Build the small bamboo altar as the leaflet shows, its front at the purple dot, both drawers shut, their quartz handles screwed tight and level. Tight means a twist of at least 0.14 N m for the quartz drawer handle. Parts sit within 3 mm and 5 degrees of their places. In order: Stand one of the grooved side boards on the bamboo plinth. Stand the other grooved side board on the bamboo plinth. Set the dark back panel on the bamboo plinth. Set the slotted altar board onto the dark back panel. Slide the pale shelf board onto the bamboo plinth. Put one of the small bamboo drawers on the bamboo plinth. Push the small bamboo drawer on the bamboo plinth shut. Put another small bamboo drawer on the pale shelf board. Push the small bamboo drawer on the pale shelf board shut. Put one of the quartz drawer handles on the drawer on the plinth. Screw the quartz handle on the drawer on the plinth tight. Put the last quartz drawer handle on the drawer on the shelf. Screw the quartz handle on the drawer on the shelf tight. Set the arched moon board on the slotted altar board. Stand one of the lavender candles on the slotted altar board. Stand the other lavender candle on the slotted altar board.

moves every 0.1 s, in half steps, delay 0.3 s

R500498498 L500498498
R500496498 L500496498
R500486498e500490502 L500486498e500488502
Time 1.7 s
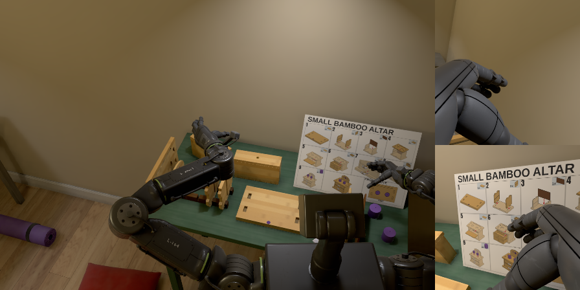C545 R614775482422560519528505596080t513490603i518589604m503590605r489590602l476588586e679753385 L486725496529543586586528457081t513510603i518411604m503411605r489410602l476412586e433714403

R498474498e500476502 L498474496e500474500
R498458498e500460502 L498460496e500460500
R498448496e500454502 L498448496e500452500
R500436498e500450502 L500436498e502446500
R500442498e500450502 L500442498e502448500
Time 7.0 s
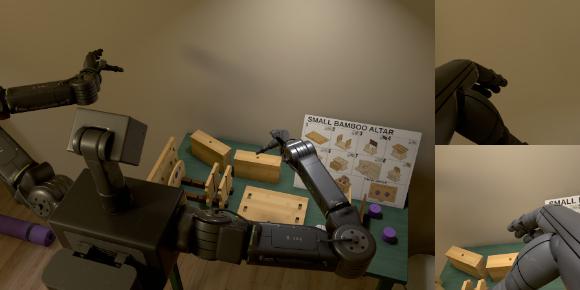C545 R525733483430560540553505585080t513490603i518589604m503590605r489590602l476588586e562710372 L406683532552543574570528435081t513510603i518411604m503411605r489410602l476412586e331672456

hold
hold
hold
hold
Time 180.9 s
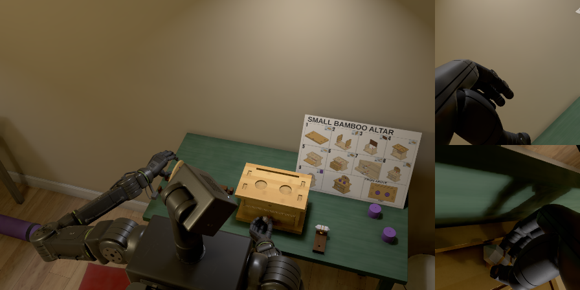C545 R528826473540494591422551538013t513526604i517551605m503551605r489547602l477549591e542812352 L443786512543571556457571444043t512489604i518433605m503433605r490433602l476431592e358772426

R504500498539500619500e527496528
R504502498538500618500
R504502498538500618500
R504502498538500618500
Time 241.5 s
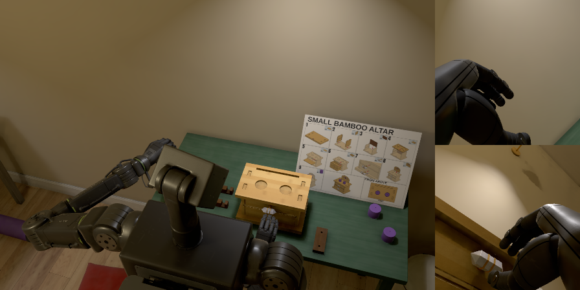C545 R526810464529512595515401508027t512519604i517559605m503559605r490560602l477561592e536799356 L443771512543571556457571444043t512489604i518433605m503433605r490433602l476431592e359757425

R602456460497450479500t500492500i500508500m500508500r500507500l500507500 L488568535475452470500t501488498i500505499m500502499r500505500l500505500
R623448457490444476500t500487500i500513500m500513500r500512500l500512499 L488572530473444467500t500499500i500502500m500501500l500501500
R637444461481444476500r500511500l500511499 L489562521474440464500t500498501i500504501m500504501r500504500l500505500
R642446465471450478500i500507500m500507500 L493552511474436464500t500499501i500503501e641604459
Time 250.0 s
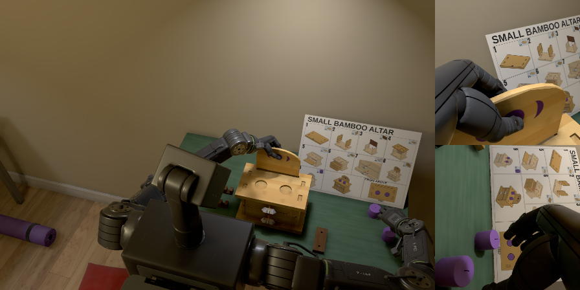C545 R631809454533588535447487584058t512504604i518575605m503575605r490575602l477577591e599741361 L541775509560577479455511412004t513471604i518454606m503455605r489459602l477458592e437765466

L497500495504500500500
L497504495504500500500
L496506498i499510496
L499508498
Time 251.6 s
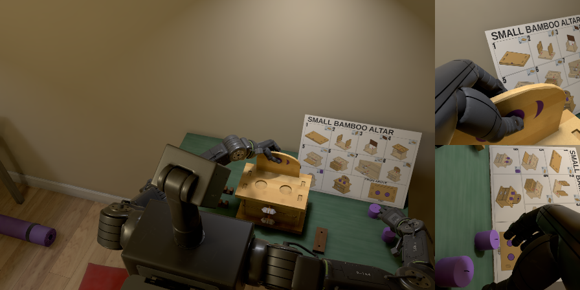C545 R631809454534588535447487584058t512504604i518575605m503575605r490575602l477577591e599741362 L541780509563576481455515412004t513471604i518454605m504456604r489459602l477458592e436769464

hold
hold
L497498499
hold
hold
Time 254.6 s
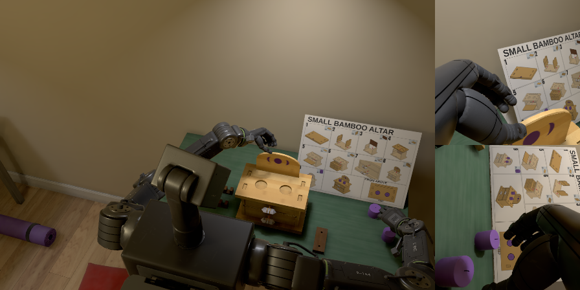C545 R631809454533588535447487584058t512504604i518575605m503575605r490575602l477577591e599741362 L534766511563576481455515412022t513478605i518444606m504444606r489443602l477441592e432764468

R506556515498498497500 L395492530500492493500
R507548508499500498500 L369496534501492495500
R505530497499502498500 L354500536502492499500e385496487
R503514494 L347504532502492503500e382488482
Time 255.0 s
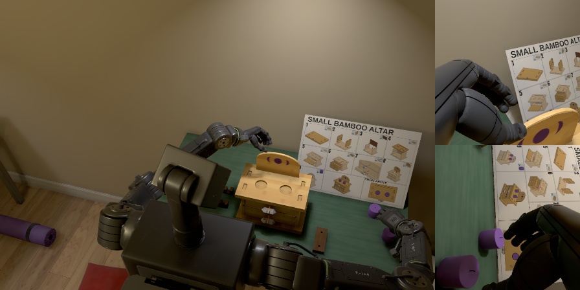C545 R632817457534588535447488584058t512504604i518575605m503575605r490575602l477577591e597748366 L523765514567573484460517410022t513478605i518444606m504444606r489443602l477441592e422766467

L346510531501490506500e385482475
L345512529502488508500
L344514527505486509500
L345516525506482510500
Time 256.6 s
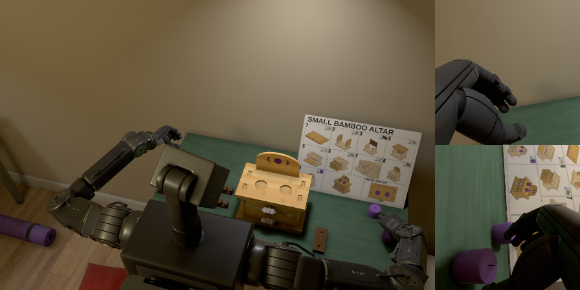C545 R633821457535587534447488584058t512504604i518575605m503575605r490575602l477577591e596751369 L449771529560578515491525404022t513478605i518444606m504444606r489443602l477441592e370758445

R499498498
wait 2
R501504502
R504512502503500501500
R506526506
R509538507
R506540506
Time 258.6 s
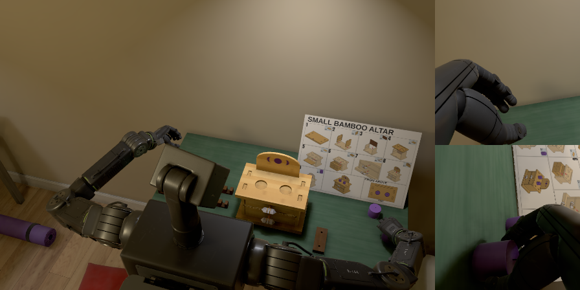C545 R635831459534587535447487584040t512511604i517565606m503564606r490562602l477564592e592759376 L449771529560578514491525404022t513478605i518444606m504444606r489443602l477441592e370758445

Rt501512498i500493499m500496499
Rt501514498i500492499
Rt501515498i500490499m501495499
Rt501517497i499489499m501493499r500498500l500498500
Rt501518496i499488498r500497500
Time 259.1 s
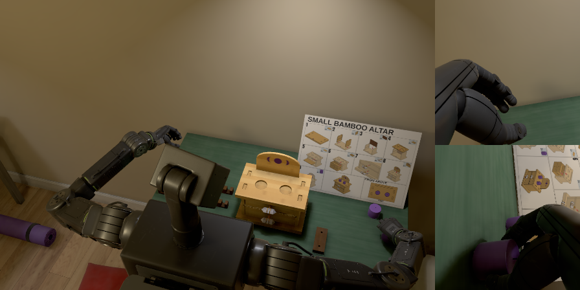C545 R635831459534587535447487584037t513515604i518564605m503564605r490560602l477561592e592759376 L449771529560578514491525404022t513478605i518444606m504444606r489443602l477441592e370758445

Rm500492498
R499496498t501519496r500497499
R499486498t501520496r500497499
R497472499t501521495i500488497
R486450504501492502500
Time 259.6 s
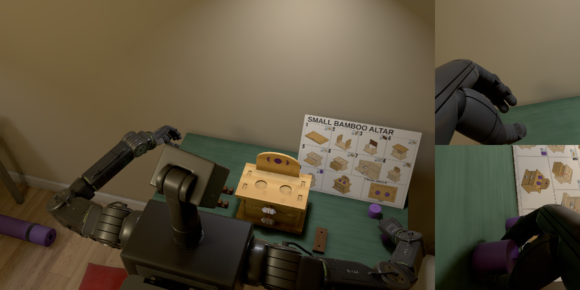C545 R635831459534587535447487584036t512515604i518564605m503564606r490559603l477560592e592759376 L449771529560578514491525404022t513478605i518444606m504444606r489443602l477441592e370758445

R471432510503482501500t501522494
R444420519505468501500
R419416527506456503500t502525493i499486497m500492498
R399414534506448503500
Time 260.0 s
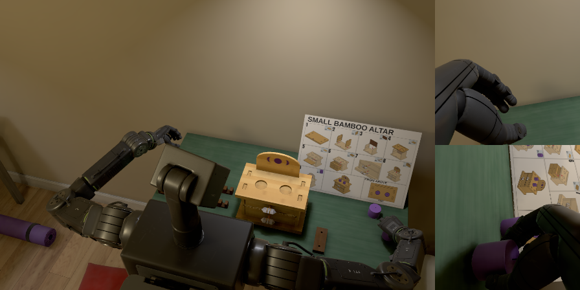C545 R634825460533587536445487583036t512515604i518563605m503563605r490558602l477560592e595755373 L449771529560578514491525404022t513478605i518444606m504444606r489443602l477441592e370758445

R388412538506446503500
R379412539505448501500m501492498
R375414539503454501500
R372418539502458499500
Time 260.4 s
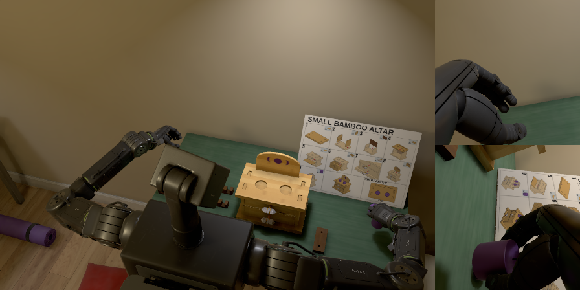C545 R617809466520586547423484562036t513515604i518564605m503563605r489558602l477560592e597748370 L449771529560578514491525404022t513478605i518444606m504444606r489443602l477441592e370758445

R368424541502464499500
R366428540500470500500
R361434540499474498500
R358440540498478497500
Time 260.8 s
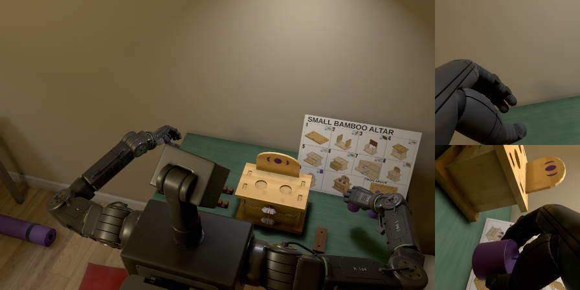C545 R594794474508585552410484540036t513515604i518563605m503563605r489558602l477560592e598745373 L449771529560578514491525404022t513478605i518444606m504444606r489443602l477441592e370758445

R357450541498482497500
R354460540498488497500
R352468541497492499500
R351478542499494498500
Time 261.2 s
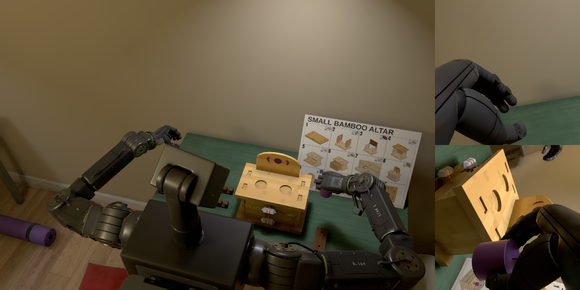C545 R572785480502586551405486529036t513515604i518563605m503563605r489558602l477560592e598744381 L449771529560578514491525404022t513478605i518444606m504444606r489443602l477441592e370758445

R352490541
R360502539t501524494
R374512535502498503500
R408526525
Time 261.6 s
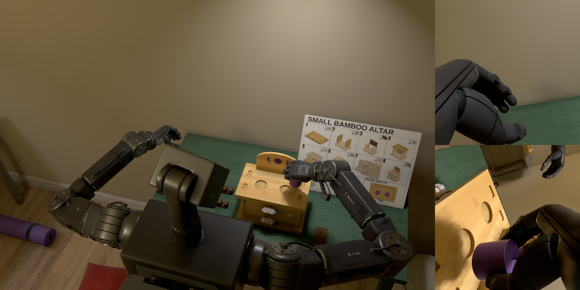C545 R543780489502587550404488524036t513515604i518563605m503563605r489558602l477560592e593747395 L449771529560578514491525404022t513478605i518444606m504444606r489443602l477441592e370758445

R444536515504498502500
R475540505
R493534500
R500522496
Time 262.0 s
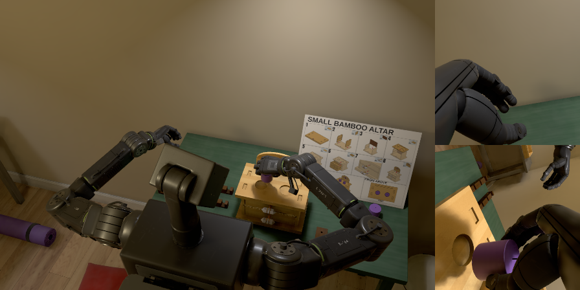C545 R525784494500586550403487523036t513515604i518563605m503563605r489558602l477560592e587751406 L449772529561578514491525404022t513478605i518444606m504444606r489443602l477441592e370758445

hold
R501502497
hold
hold
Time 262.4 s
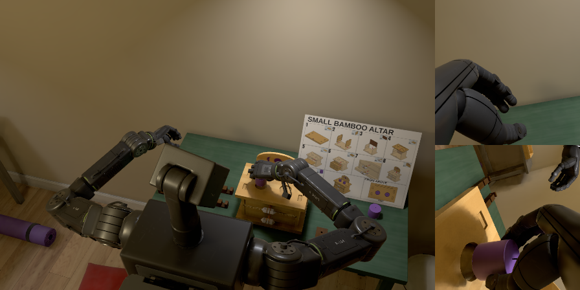C545 R524789495500586551403487522036t513515604i518563605m503563605r489558602l477560592e586754406 L449771529561578514491525404022t513478605i518444606m504444606r489443602l477441592e370758445

hold
hold
R501500497
R502500496
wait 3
R499500498497500499500
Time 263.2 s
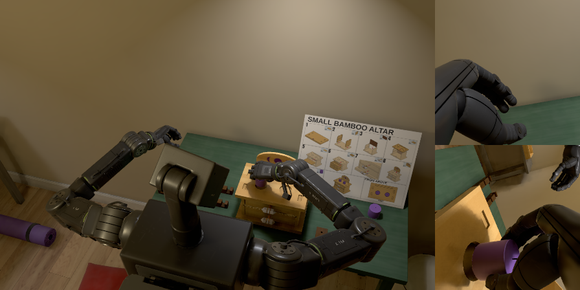C545 R524789495500586551403487522036t513515604i518563605m503563605r489558602l477560592e586754406 L449771529561578514491525404022t513478605i518444606m504444606r489443602l477441592e370758445

hold
R499500498496500500500
R499502498496500500500
R499504498
R500508496497500499500
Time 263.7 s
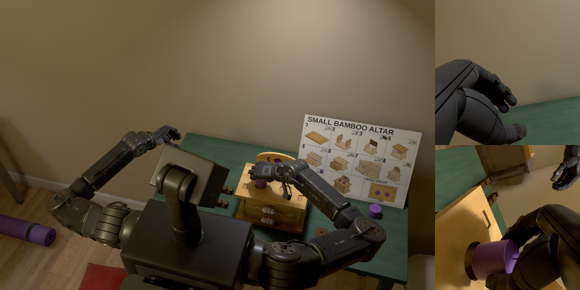C545 R524790495500587550403487523036t513515604i518563605m503563605r489558602l477560592e586754406 L449771529561578514491525404022t513478605i518444606m504444606r489443602l477441592e370758445

R500510496
R501512497
R501512497
R501510497t500524494r501498500
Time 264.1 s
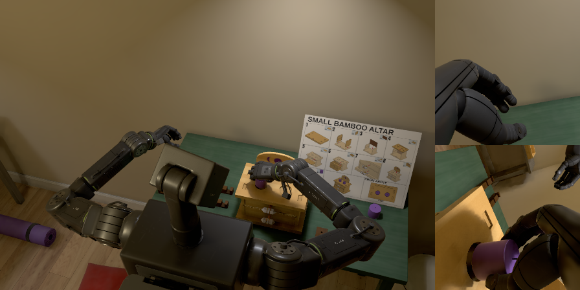C545 R524791495500588548403488523036t513515604i518563605m503563605r489558602l477560592e585754407 L449771529561578514491525404022t513478605i518444606m504444606r489443602l477441592e370758445

R502510499
hold
R501504502
hold
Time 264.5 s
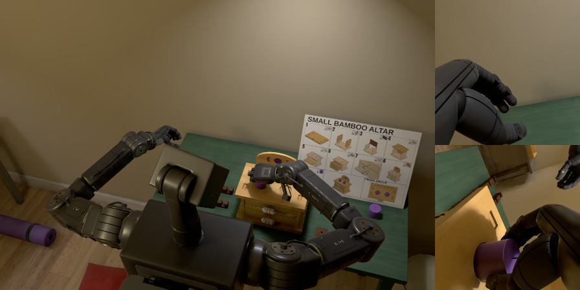C545 R524792494500588548403488523036t512515604i518563605m503563605r490557602l477560592e585755407 L449771529561578515491525404022t513478605i518444606m504444606r489443602l477441592e370758445

hold
R501500497502498499500t502519496i499489498m500494498r500499500
Rt501506499i499496499m500498499r500499500
R500500500501498497500t500499500i500501500m500501500r500501500l500501500
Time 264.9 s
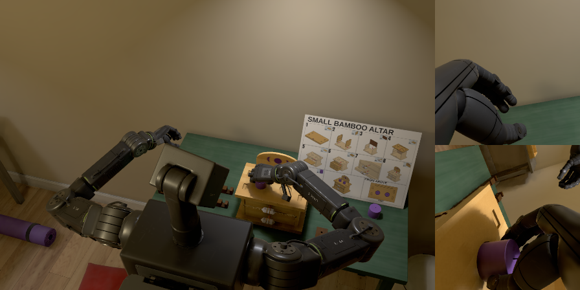C545 R524793494500588548403488523036t511515604i518563605m503563605r490557603l477560592e585755407 L449771529561578514491525404022t513478605i518444606m504444606r489443602l477441592e370758445

R500500500499498498500t500499500i500501500m500501500l500502500
R501498497t500498500i500502500m500502500r500503500l500503500
R500494496t500498500i500502500m500502500r500503500l500503500
R501480490t500494500i500506500m500505500r500507500l500507500
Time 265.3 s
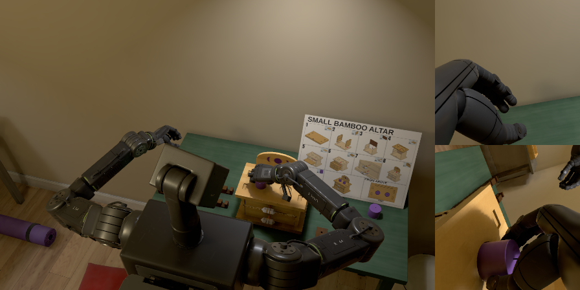C545 R524793495501588548403489522039t511513604i518565605m503565605r490558603l477560592e585755407 L449771529561578514491525404022t513478605i518444606m504444606r489443602l477441592e370758445

R501466486501502502500t501490500i500510500m500510500r500513500l500514499
R500454484501504502500t501493500i500507500m500507500r500512499
R499450482m500504500r500509499
R499464487
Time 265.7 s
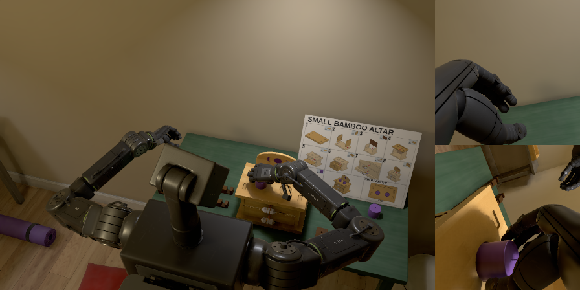C545 R524791494500588548403489521047t511509604i518569605m503569605r490564603l477566592e585754406 L449771529561578514491525404022t513478605i518444606m504444606r489443602l477441592e370758445

hold
hold
hold
R510494489504500507500
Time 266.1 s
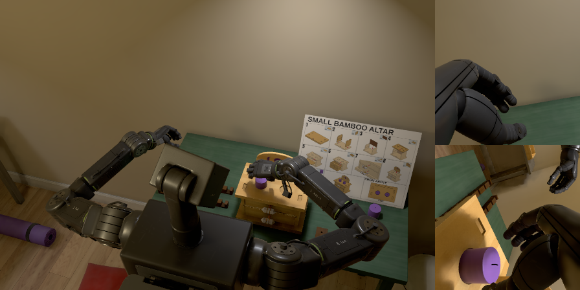C545 R524784492501588548403488523058t512504604i518575605m503574605r490575602l477576591e587751405 L449771529561578514491525404022t513478605i518444606m504444606r489443602l477441592e370758445

R524488479510500513500
R546480459516502523500
R567476444521506532500
R591474430526512540500
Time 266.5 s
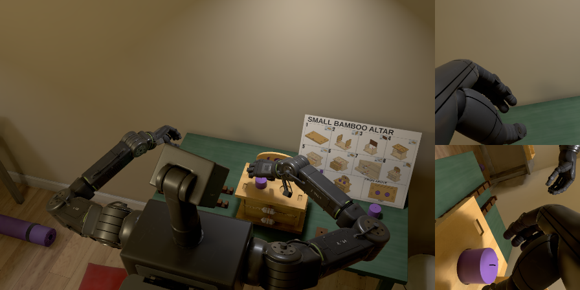C545 R525783490498587550404485523058t512504604i518575605m503574605r490575602l477576591e589751402 L449772529561578514491525404022t513478605i518444606m504444606r489443602l477441592e370758445

R610478423529522541500
R622490423527534538500
R626504430521546532500
R622522444514556524500
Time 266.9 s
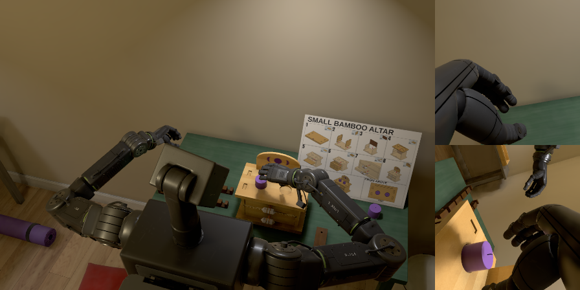C545 R539779480483576562411460525058t512504604i518575605m503574605r490575602l477576591e596751380 L449771529561578514491525404022t513478605i518444606m504444606r489443602l477441592e370758445

R619538457508564514500
R614552472500568504500
R611562483495572499500
R608568494491572496500
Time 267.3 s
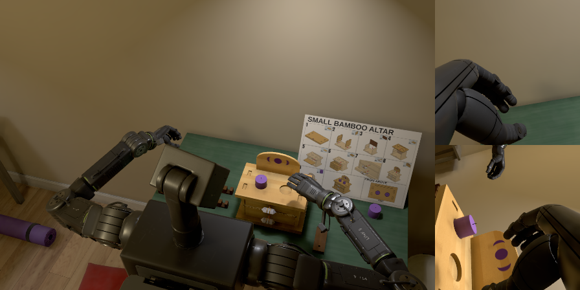C545 R558780470490567573428444541058t512504604i518575605m503574605r490575602l477576591e596749357 L449771529561578514491525404022t513478605i518444606m504444606r489443602l477441592e370758445

R608574506487572494500e497516511
R605578517483568491500e500524535
R606580526478564490500e498532555
R606582535473558490500
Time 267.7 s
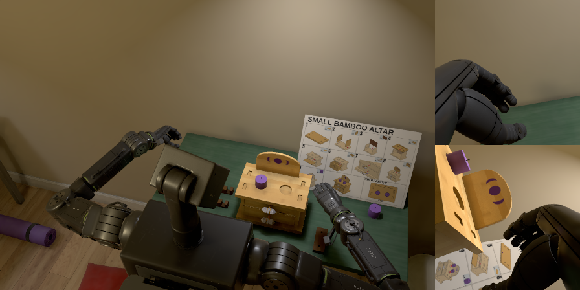C545 R579791468520569569452446569058t512504604i518575605m503574605r490575602l477576591e594752352 L449771529561578514491525404022t513478605i518444606m504444606r489443602l477441592e370758446

R611580541468550493500
R612576548466540497500
R611570553464528503500
R602558551465518507500
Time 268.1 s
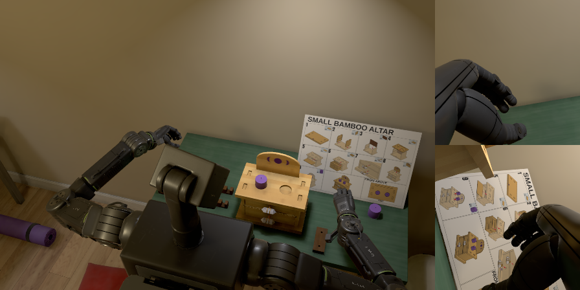C545 R599805473546575547479458588058t512504604i518575605m503574605r490575602l477576591e593758363 L449771529560578515491525404022t513478605i518444606m504444606r489443602l477441592e370758446

R590544546468508509500
R570528535476504510500
R548514525485500506500
R526502512493500504500
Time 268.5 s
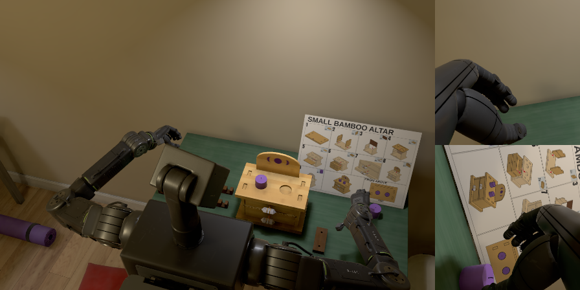C545 R621820482549585519495481598058t512504604i518575605m503574605r490575602l477576591e592758382 L449771529560578515491525404022t513478605i518444606m504444606r489443602l477441592e370758445

hold
hold
hold
hold
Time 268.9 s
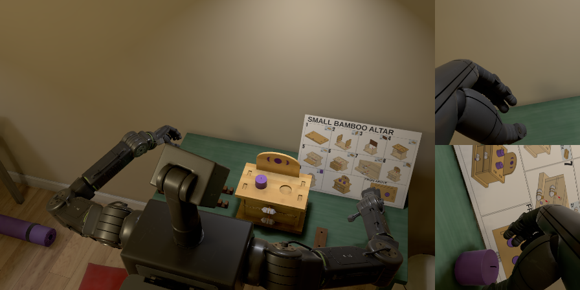C545 R627822485547588513496487599058t512504604i518575605m503574605r490575602l477576591e592755390 L449771529560578514491525404022t513478605i518444606m504444606r489443602l477441592e370758445

hold
hold
hold
R497498499
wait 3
R498502497
R498506497
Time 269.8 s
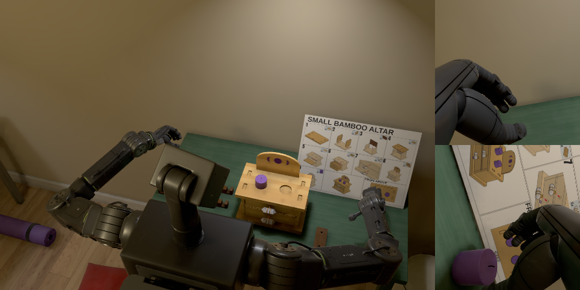C545 R627822485546588513496488599058t512504604i518575605m503574605r490575602l477576591e592755390 L449771529561578514491525404022t513478605i518444606m504444606r489443602l477441592e370758445

R500510496
R501514497
R505526497
R509536499499500498500
R507534500
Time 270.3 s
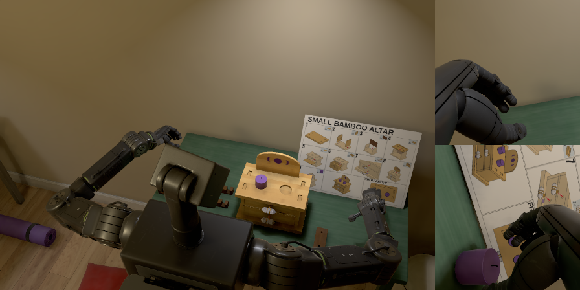C545 R627823485546588513496487599058t512504604i518575605m503574605r490575602l477576591e591756391 L449771529560578514491525404022t513478605i518444606m504444606r489443602l477441592e370758445

R505524501t500504500i499496500m500497500r500497500l500495501
R503514498t500506500i499494500m500495500r500495500l500492501
Rt500506500i500494500m500495500r500495500
R499502498t500505500i500494500m500495500r500495500l499495500
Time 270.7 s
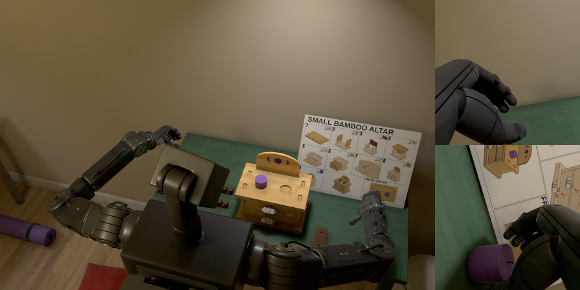C545 R628829485547587512496488599057t512504604i518574605m503574605r490574602l477575591e589758394 L449771529560578514491525404022t513478605i518444606m504444606r489443602l477441592e370758445

R499502498t500505500i500495500m500495500r500495500l499496500
Rt500504500i500495500m500495500r500495500l500496500
Rt500504500i500495500m500495500r500495500l500495500
Rt501500500i500496500m500498500r500495500l500495500
